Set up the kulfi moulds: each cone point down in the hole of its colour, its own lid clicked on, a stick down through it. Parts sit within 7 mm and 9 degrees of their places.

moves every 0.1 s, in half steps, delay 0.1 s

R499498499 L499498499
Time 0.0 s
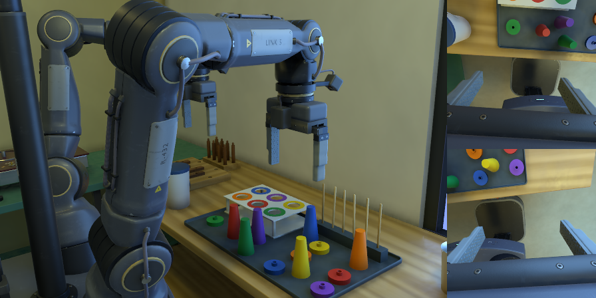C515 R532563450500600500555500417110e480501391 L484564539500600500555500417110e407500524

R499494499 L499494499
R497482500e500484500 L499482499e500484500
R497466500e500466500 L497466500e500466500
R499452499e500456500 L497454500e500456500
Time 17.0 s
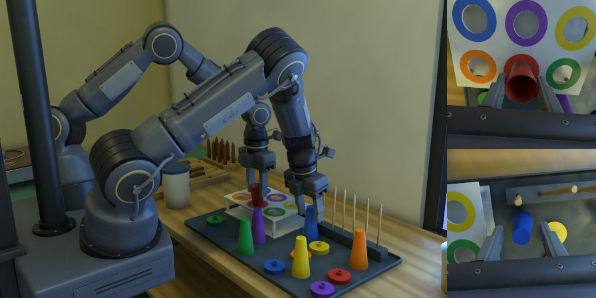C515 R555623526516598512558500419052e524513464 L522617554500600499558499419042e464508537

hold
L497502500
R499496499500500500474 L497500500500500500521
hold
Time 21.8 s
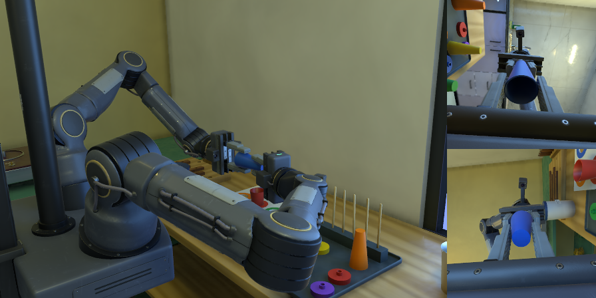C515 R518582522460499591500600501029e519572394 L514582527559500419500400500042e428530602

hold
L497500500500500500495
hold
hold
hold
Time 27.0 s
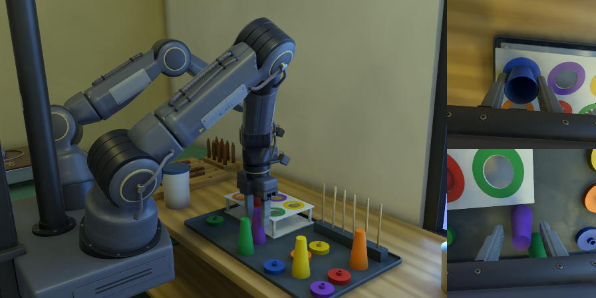C515 R520623524500600500558500419052e520509469 L526620580501600499558499419042e466518555

hold
hold
R499500499
hold
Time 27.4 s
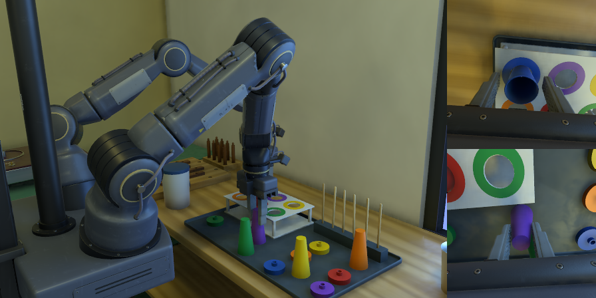C515 R520623524500600500558500419029e520509469 L526620580500600499558499419063e466518555

R499500499500500500496
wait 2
R499484499 L497482500
R499464499501500501500 L499460499499500499500
R497446500510500507500 L495434493496500496500
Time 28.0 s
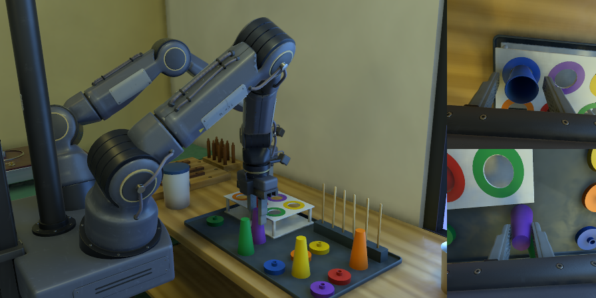C515 R520622524500600500558500419028e519508469 L526619580500600499558499419063e465517555

R496438499520500513500e505486426 L492422485490500493500
R497450497526500519500 L489440474481500485500
R497468497529500521500 L486466465472500480500
R497476500531500523500 L483480462469500477500
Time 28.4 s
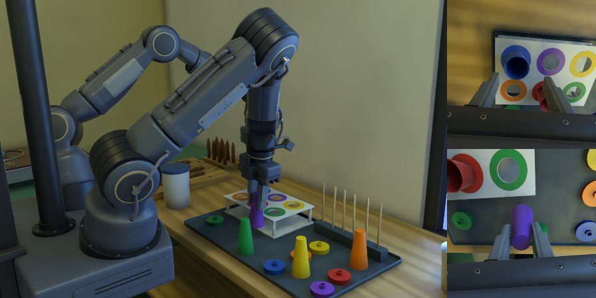C515 R519611524491599513557516420028e520505455 L525605577507599491558489419063e458508557

R496478499531500523500 L483484462469500477500
R497476497531500523500 L484482461469500477500
R497476497531500523500 L484480461468500479500
R497476497531500523500 L483480462468500479500
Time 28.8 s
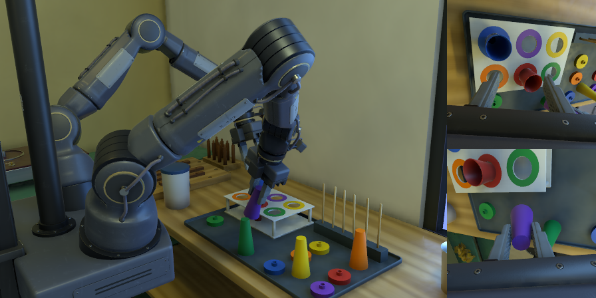C515 R519605524473589537552546428028e525512434 L522601567525591466553458426063e445502569

R496474496531500523500 L481480461469500477500
R496474496529500521500 L483480462469500477500e462504544
R498472496532500521500e514572434 L482480464469500477500
R500472497532500521500e510578436 L482480464469500477500
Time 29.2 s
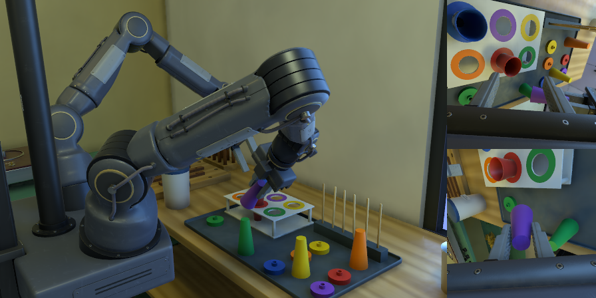C515 R519600523460572556542569441028e527525419 L518596559539575446543434439063e435502579

R498472496531500523500 L482478464468500479500
R498472496531500523500 L482476464468500479500
R498472493531500523500 L480478463469502477500
R498472493529500521500 L480478465469502477500
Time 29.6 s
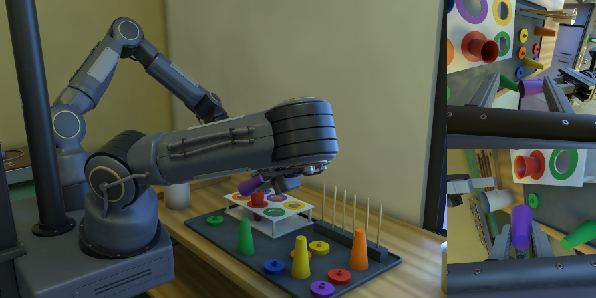C515 R519594522451552569530585457028e528537410 L515592552549556433533417455063e429506587

R500470494532500521500 L480478465467500477500
R500470494532500521500 L480476465468500479500
R500470492529500521500 L479476467469500477500
R500470492529498521500 L477476466469500477500
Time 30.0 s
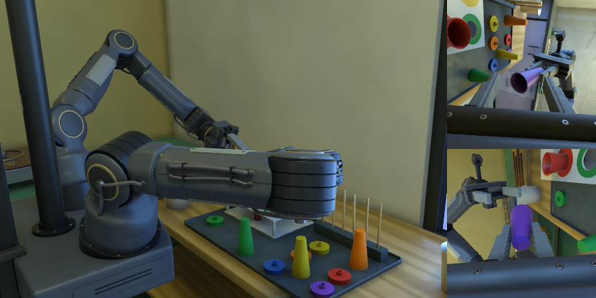C515 R519588521444526579516596479028e527553403 L511588545556530423518405476063e423515596

R500472494528498520500 L482476464469500477500
R493480505519500515500e493560499 L502482450478500482500
R486488512512500508500e499540507 L520488437484500488500
R489494509506500503500 L526492442491502495500
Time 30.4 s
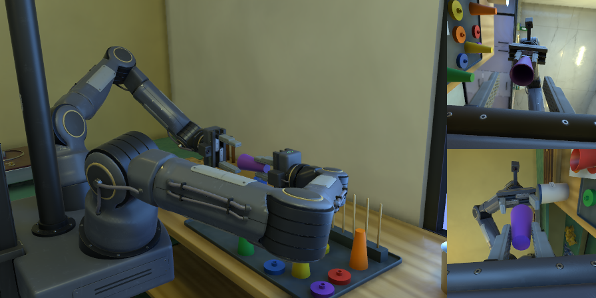C515 R519583520442503581502600498028e525568401 L509583536559505419502400496063e420527603

R494498503501500501500 L522496461
L511498483
hold
L497500500
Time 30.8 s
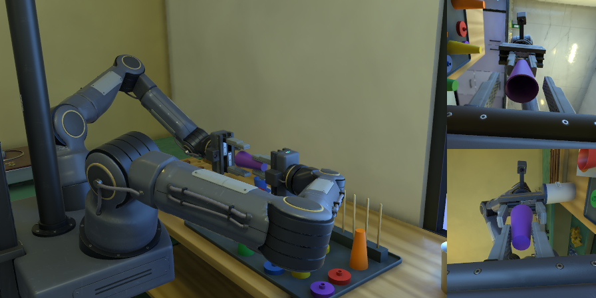C515 R518582521442500581500600500028e525570401 L514582527558500419500400500063e426533603

hold
L499500499500498500476
hold
L497498500
hold
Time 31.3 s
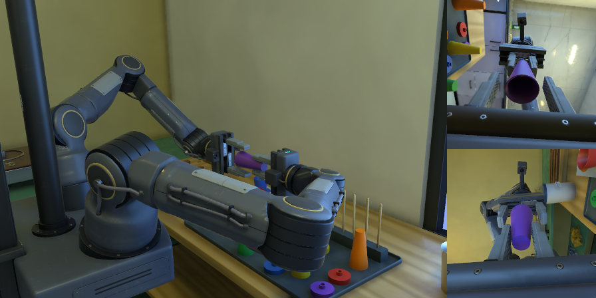C515 R518582521442500581500600500028e525570401 L514582527559500419500400500063e426533603

hold
hold
R497498500500500500524
L497498500500502500496
hold
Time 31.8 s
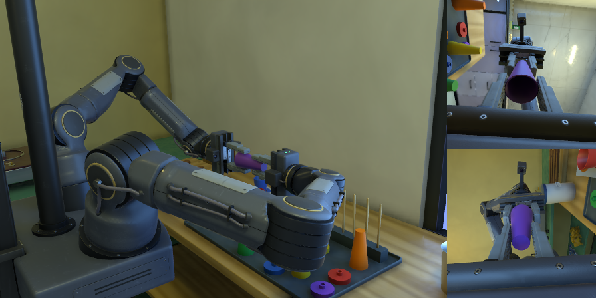C515 R518582521442500581500600500028e525570401 L514582527559500419500400500042e426533603

hold
hold
hold
R500500497 L496500502
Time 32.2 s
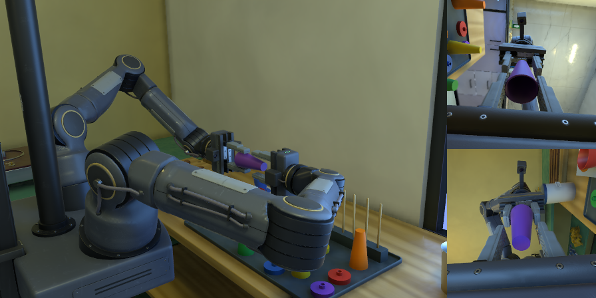C515 R518582521442500581500600500052e525570401 L514582527558500419500400500042e426532603

R507500487 L489500512
R515500475499500499500 L483500525503500500500
R516506468491500492500 L490504532512500508500
R512512470481500485500 L504512534523500516500
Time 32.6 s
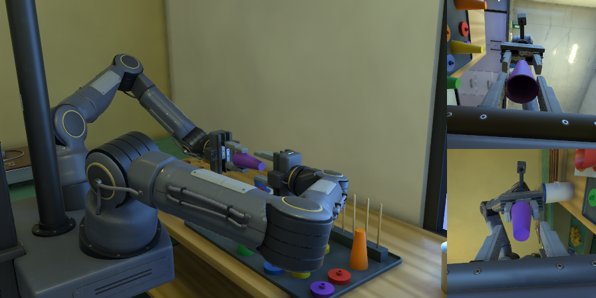C515 R520582519442501581500600499052e524569400 L512582530558501419500400499042e424531604

R501518482474500481500 L515514531528500520500
R490520493471500479500 L519514526529500521500
R484520499469500477500 L521514525531500523500
R484520499469500477500 L521514525532500521500
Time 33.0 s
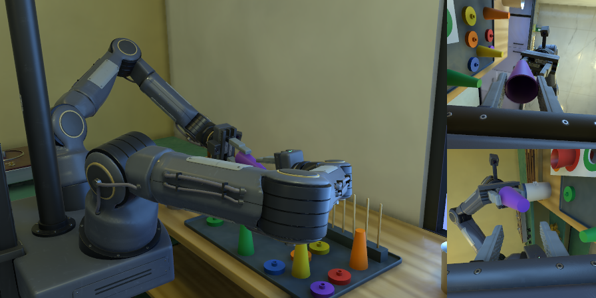C515 R521586514443522579513597482052e523555398 L515586537556524421514403480042e426518597

R487520499469500477500 L521514525532498521500
R487520499468500479500 L521514525529498521500
R486518498469500477500 L519514526529500521500
R486520498469500477500e494424536 L521514527532500521500
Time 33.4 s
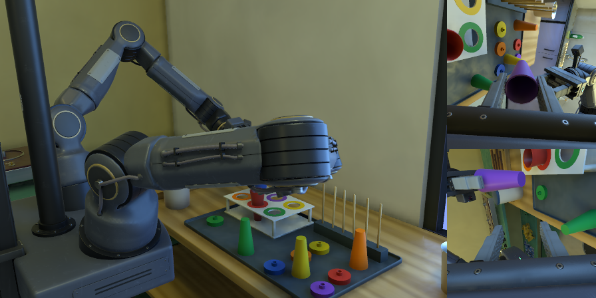C515 R518591514449549571528587460052e524537403 L520589542550550430530414459042e432507586

R487520496469500477500 L519512526532500521500
R488518495469500477500 L519512526529500521500
R487518496469500477500 L518512528531500523500
R487518496468500479500 L518512528532500521500
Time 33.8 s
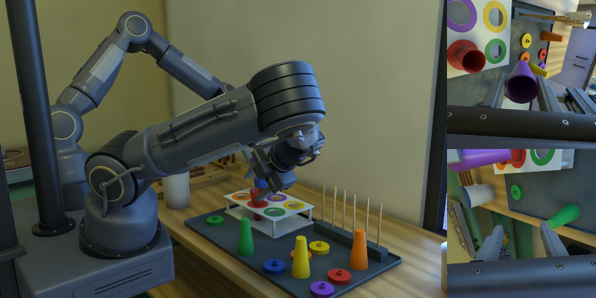C515 R516596513460572557542570442052e522520412 L525592548540572444542431441042e440501574

R488516495468500479500 L518510528532500521500
R490516493469500477500 L517510529529500521500
R490516493469500477500 L517510529529500521500
R488514495469500477500 L518510528531500520500
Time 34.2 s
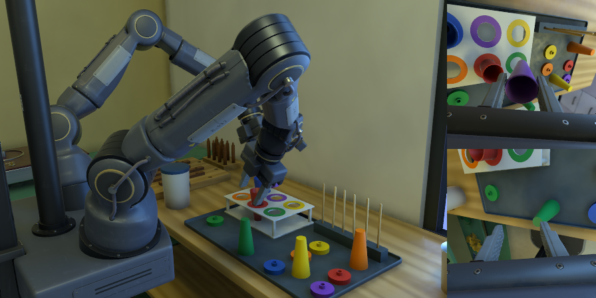C515 R514600512473589538551547428052e518506425 L530595554526589463552454428042e449501561

R488514495468498476500e487470567 L520508529532500521500
R490514493469500477500 L517510529529500521500
R490518493471500479500 L515514528528500520500
R490524493472500480500 L514520526528500520500
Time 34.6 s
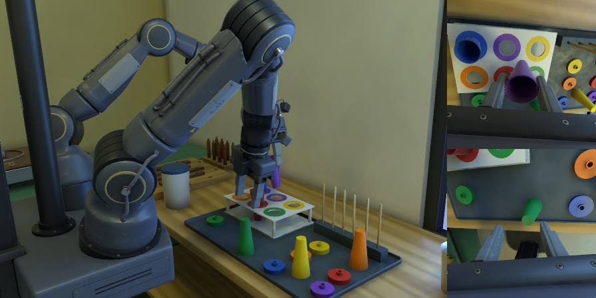C515 R512603511489598516557519420052e514498440 L534597561511598484557481420042e459506551

R493528496481500485500 L511526518520500513500
R496528499488500492500 L506526508510500507500
R496518499 L500516503504500501500
hold
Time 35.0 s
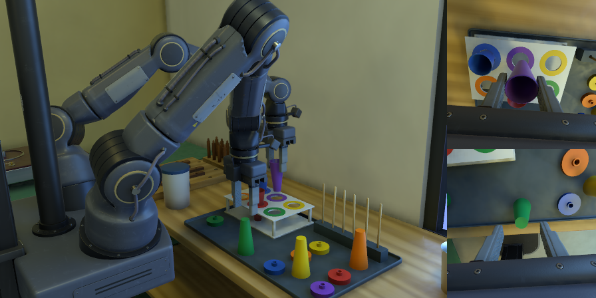C515 R511609510500600500558500419052e514498452 L537602565500600499558499418042e467514545

L497498500
hold
R497500500 L497500500
R497512500 L497510500
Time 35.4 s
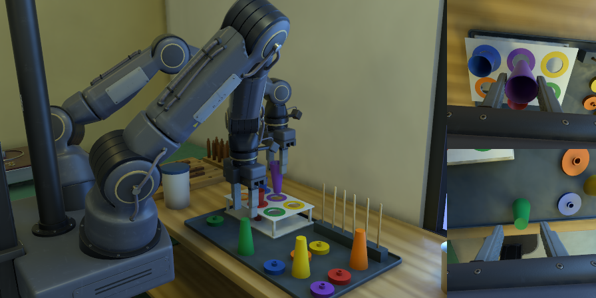C515 R511610510500600500558500419052e515498453 L537603565500600500558500418042e467514545

R497526500 L496524499
R497542500 L496544499
R497552500 L497556500
R497546500 L497552500
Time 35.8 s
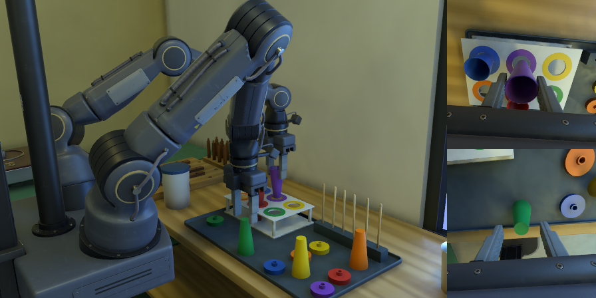C515 R511616510500600500558500419052e517501456 L537609565500600500558500418042e468517545

R499532501 L497538500
R499516499 L497526500
R499504499 L497520500
L499510499
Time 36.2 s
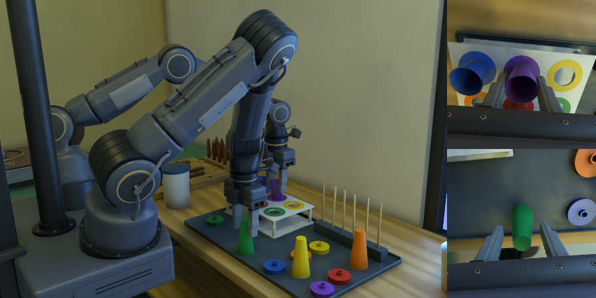C515 R511624510500600500559500419052e519505460 L537618565500600500558500418042e470521546

hold
hold
R497498500500500500473 L497498500500500500521
hold
L497498500
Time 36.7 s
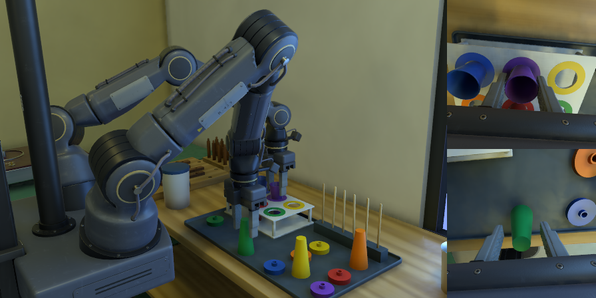C515 R511624510500600500558500419052e519505460 L537620565500600500558500418042e471522546

hold
hold
hold
hold
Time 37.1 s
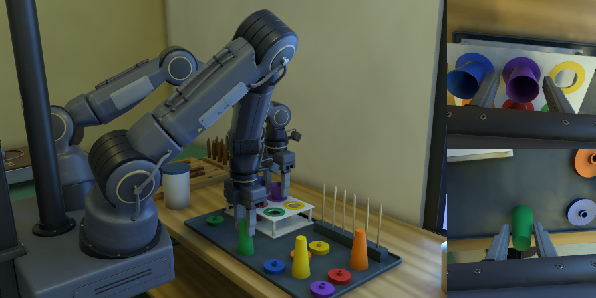C515 R511624510499600500558500419029e519505460 L537620565500600500558500418063e471522546

hold
hold
hold
R499482499 L497482500
R497464500503500500500e495486473 L496464499499500499500
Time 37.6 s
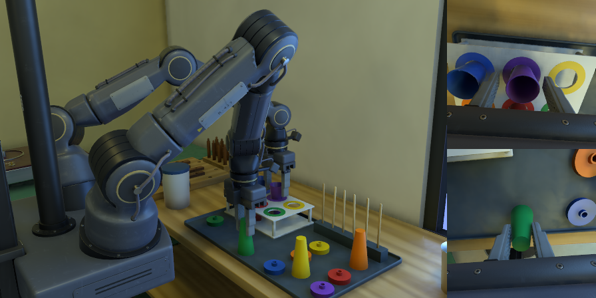C515 R511624510499600500558500419028e519505460 L537620565500600500558500418063e471522546

R499448501510500507500 L490446491490500493500
R502438507519500515500 L484440482480500487500e463446520
R503450508526500519500 L478454480475500483500
R503468511529500521500 L476470475472500480500
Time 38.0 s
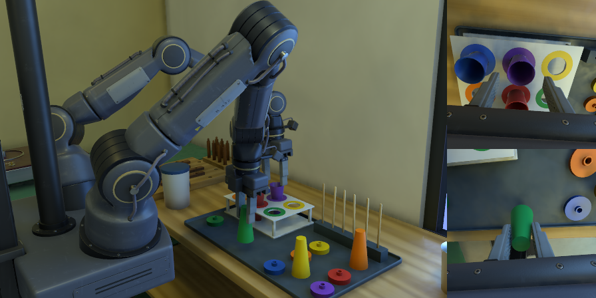C515 R511613511494600507558509419028e518501449 L535610563505600492558490419063e465514548

R503478511531500523500 L476480475469500477500
R503478511531500523500 L476480475469500477500
R503476508531500523500 L474480476471500479500
R503476508531500523500 L475478474469500480500
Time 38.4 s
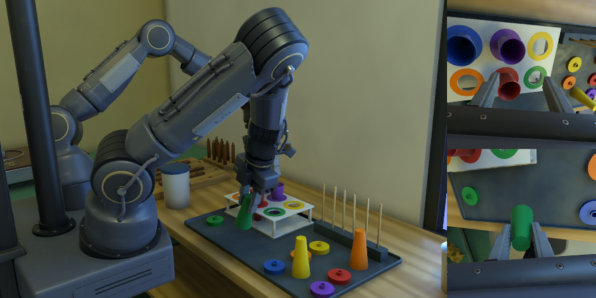C515 R512607513478593529554537424028e520506433 L530604558521593471554464424063e455505559

R505476510532500521500 L474478476468500479500
R505474510531500520500e518570433 L475476477469500477500
R503472508529500521500e517576437 L475476477471500479500
R505472507531500523500e513578441 L474476476468500479500
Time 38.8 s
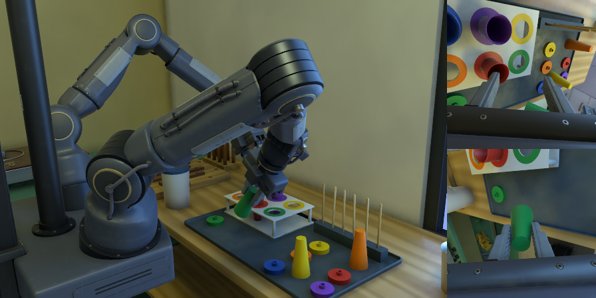C515 R514602515464579549546561436028e524518418 L525600552535580451546440435063e444503572

R506472508531500523500 L474476476468500479500
R505472507531500523500 L472476477469500477500
R505472507532500521500 L472476477469500477500
R505472507532500521500 L472476477471500479500
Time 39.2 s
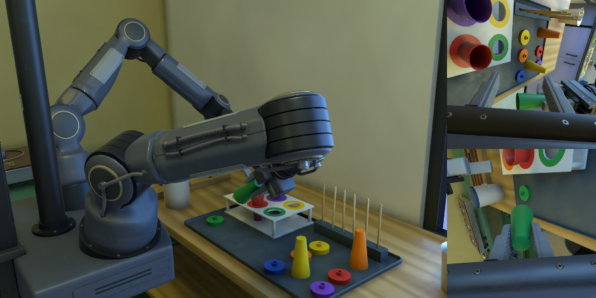C515 R516596517453559565534581452028e525534407 L520595547547560435535420451063e434507585

R506472505531500523500 L474476478471502479500
R509470505531500523500 L472474480468502479500
R506470505531500523500 L472474480468500479500
R506470505531500523500 L471474479469500477500
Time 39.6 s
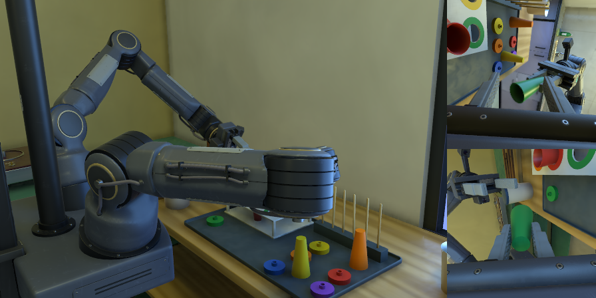C515 R518590518445533577520594473028e525552401 L515590543554536424521407471063e425516596

R507470504529500521500 L469472480469500477500
R506472505528500520500 L474474478471500479500
R498480511520500513500 L497480459477500484500
R491488516512500508500 L519486441485500489500
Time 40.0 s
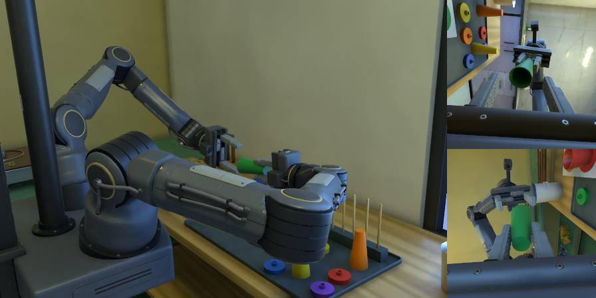C515 R519584519442507581504600495028e524568400 L509584538558509419505400493063e418528604

R491494510 L525494447494502495500
R493498505 L521498462
R497498500500500500500 L511498483500500500500
hold
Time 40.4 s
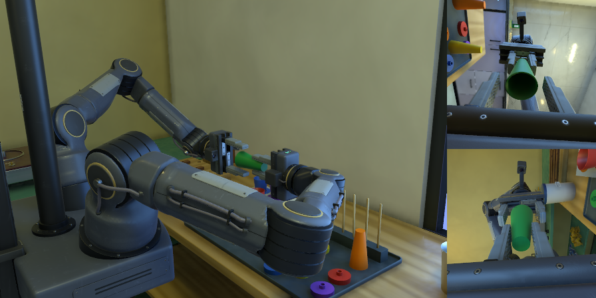C515 R518582522442500581500600500028e524572401 L514582527558500418500400500063e424536605

hold
R497500500 L497498500500500500476
hold
hold
hold
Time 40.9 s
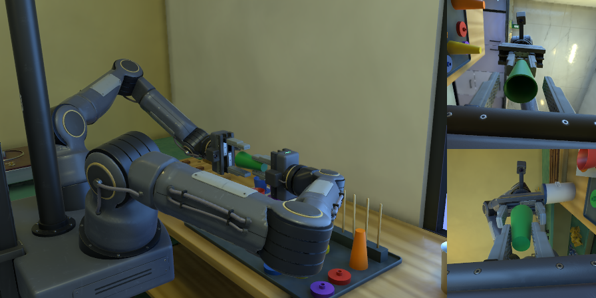C515 R518582522442500581500600500028e524572401 L514582527558500419500400500063e424536605

hold
hold
R497498500500500500524
hold
L497498500500500500497
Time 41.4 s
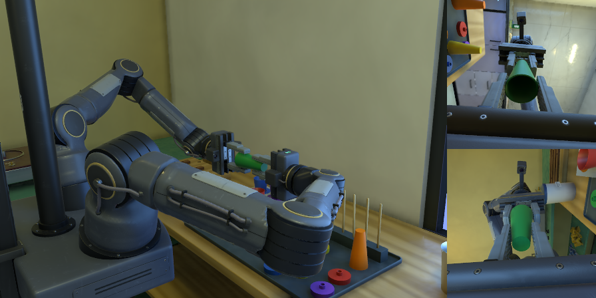C515 R518582522442500581500600500028e524572401 L514582527558500419500400500041e424536605

L499500499500500500497
L499500499499500499497
L497498500499500499497
R500500497e499508501 L494498503500500500497
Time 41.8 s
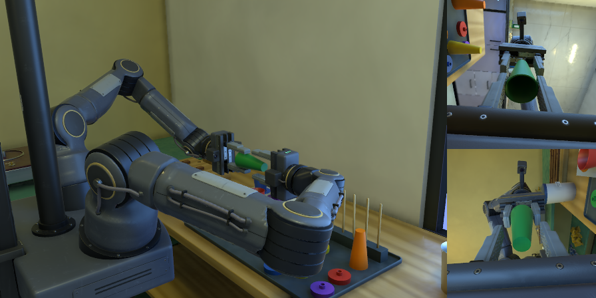C515 R518582522442500581500600500053e524572401 L514582527558500419500400500041e425536605

R508500486 L488500513501500501497
R517500472499500499500 L484502523503500503497
R524504462491500492500 L490506523513500509497
R527512456481500485500 L501510517523500516497
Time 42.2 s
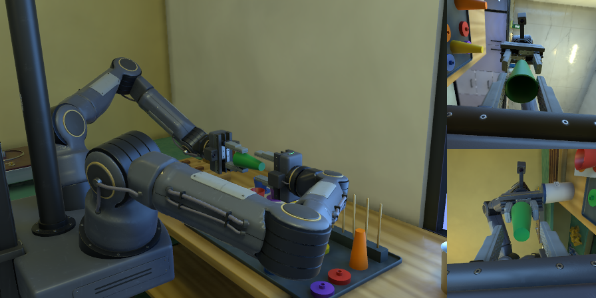C515 R520583519442500581500600499053e523572400 L512583530558501419501400499041e422534605

R522518461474500481500 L512512511529500519497
R516522471471500479500 L517514505529500521497
R510520477469500477500 L519516503529500521497
R510520477469500477500e500432506 L517514505532500521500
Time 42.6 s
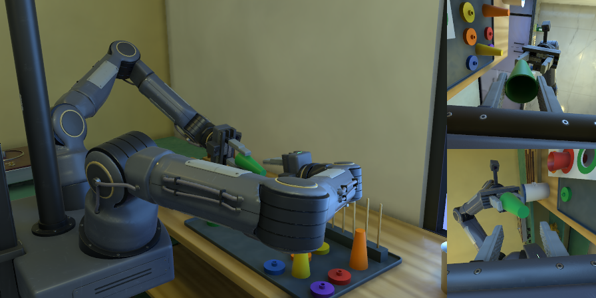C515 R526586511443522579513598482053e522558396 L514586532556525421515403480041e425520598

R510520477469500477500 L516514504532500521500
R512520475469500477500 L516514504529500521500
R512520475469500477500 L517514505529500521500
R510520474469500477500 L516512506531500520500
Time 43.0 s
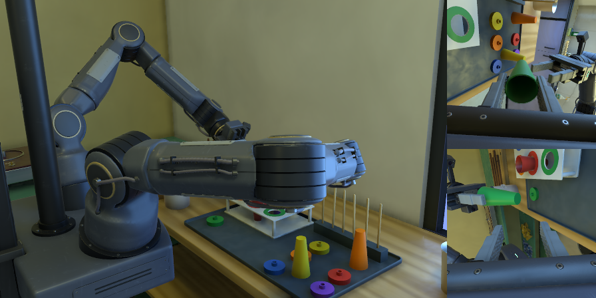C515 R529591505449549571529587460053e521542397 L519589533550551430530414459041e432507586

R512518475469500477500 L516512506531500520500
R513518474469500477500 L516512506531498523500
R513518474469500477500e493446526 L514512508531498523500
R514516473469500477500 L513510507529500521500
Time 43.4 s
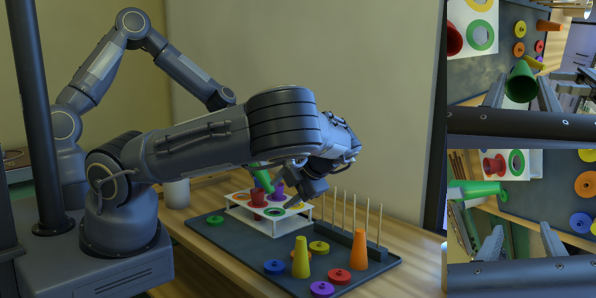C515 R532596500460572557542569442053e520527402 L523592535540573444542432441041e440498570

R513516474468500479500 L514510508531500520497
R512516473468500479500 L514510508532500521497
R513514471471500479500 L513510509529500521500
R514514473469500477500 L512510508529500521500
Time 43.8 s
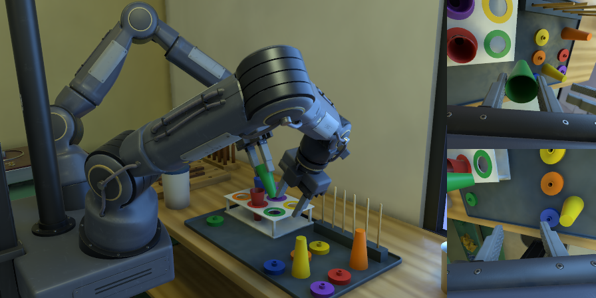C515 R535600494473589537552546428053e517515408 L527595537526589463552455427041e448496553

R514514473469500477500 L513508509529500521497
R514514473469500477500 L514508508531500520500
R513518471469500477500e502482537 L513514507531500520500
R512524473472500480500 L510520507528500520500
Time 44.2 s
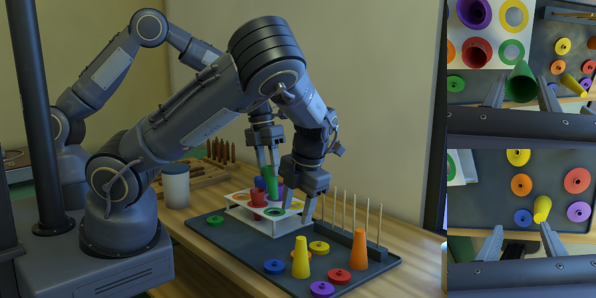C515 R539603487489598516557520420053e516507417 L530597538511598484557481420041e456499539

R509528481481500485500 L507526507519500515500
R502528491488500492500 L503528506510500507497
R500516497 L499516501
R497504500499500499500 L497504500
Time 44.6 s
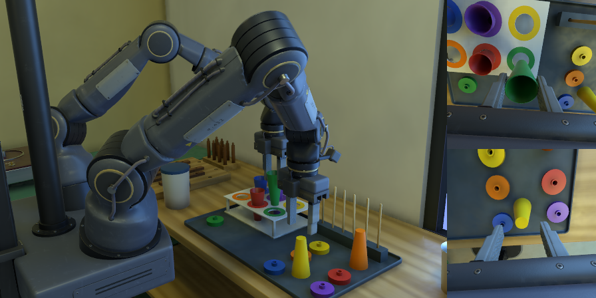C515 R541609483499600501558501419053e517506423 L532602540500600499558499419041e463507531

L497498500500500500500
R497498500
hold
R497500500 L497500500
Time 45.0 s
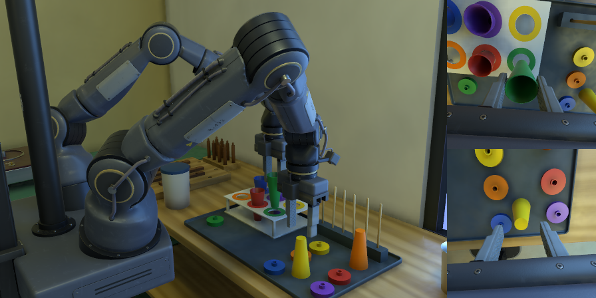C515 R541610483500600500558500419053e518506423 L533603540500600500558500419041e464507531

R497512500 L497510500
R497526500 L494524500
R496542502 L494544500
R496550502 L497554500
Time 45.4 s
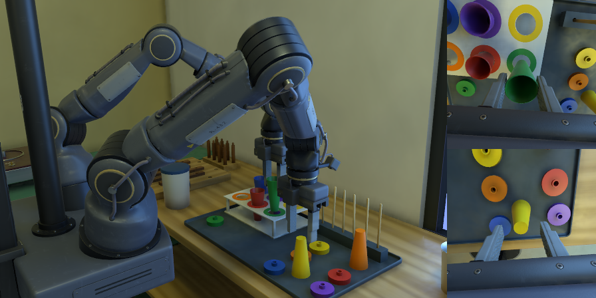C515 R541614483500600500558500419053e519508424 L532607540500600500558500419041e465508531

R497546500 L497552500
R499532501 L497538500
R497514500 L497526500
R497502500 L497520500
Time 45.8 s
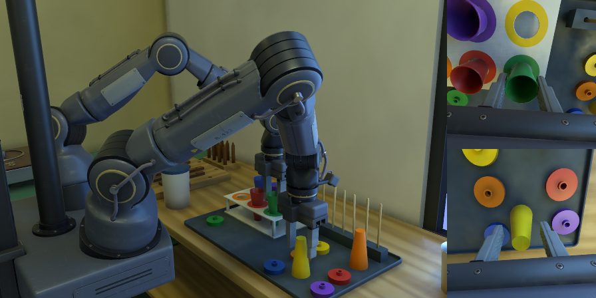C515 R541624483500600500558500419053e524513426 L532618540500600500558500419041e468513531

L497510500
hold
R497498500500500500473 L497498500500500500521
hold
hold
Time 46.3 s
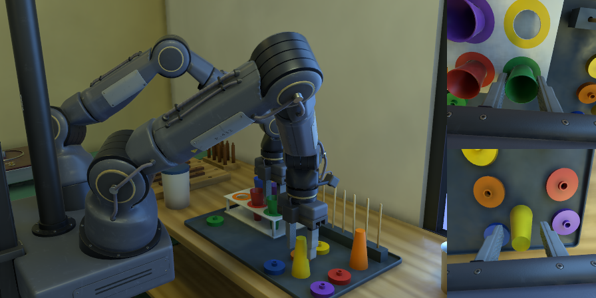C515 R541624483500600500558500419053e524514426 L532620540500600500558500419041e469515531

hold
hold
hold
hold
